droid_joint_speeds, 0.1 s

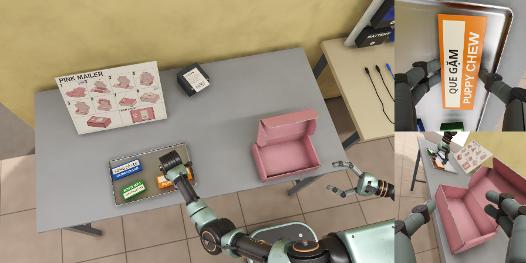R joints -41 12 131 84 -52 -22, 322 -69 1002, 51 83 -21, 78 -35 51, 72, tips 0 -45 146, 12 44 147, -12 44 147. L joints 22 35 59 32 -86 -12, 494 530 824, 0 0 -100, -100 -9 0, 53, tips 0 35 145, 12 -35 146, -12 -35 147. Torso joints 788. Base. Camera 145 512 2185, 37 -9 -93, -21 -98 1

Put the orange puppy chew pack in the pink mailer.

[0.00, 0.00, 0.00, 0.00, 0.00, 0.00, 0.43, 0.000, 0.000, 0.000, 0.000, 0.000, 0.000, 0.000, 0.000, 0.000, 0.00, 0.00, 0.00, 0.00, 0.00, 0.00, 0.72, 0.000, 0.000, 0.000, 0.000, 0.000, 0.000, 0.000, 0.000, 0.000, 0.000, 0.000, 0.000, 0.00]
